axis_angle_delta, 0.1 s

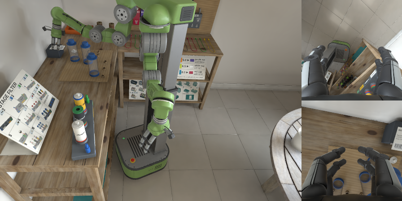R 522 -546 215, 27 -6 -96, -18 -98 1, 30, tips 18 -23 146, 18 23 147, -18 23 146, -18 -23 147. L 180 509 222, 0 0 -100, 98 20 0, 126, tips 18 74 147, 18 -74 147, -18 -74 147, -18 74 147. Base. Camera 474 953 965, -35 -64 -68, -91 41 8

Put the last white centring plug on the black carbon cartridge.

right position: -1.6 -5.1 -0.6; rotation: -0.24 -0.61 -0.76 5.3; gripper: 3.0; thumb: 0.0 0.0 0.0; index: 0.0 0.0 0.0; middle: 0.0 0.0 0.0; ring: 0.0 0.0 0.0
left position: 0.0 0.0 0.0; rotation: 0.90 0.43 -0.07 0.1
base: 0.0 0.0 0.0
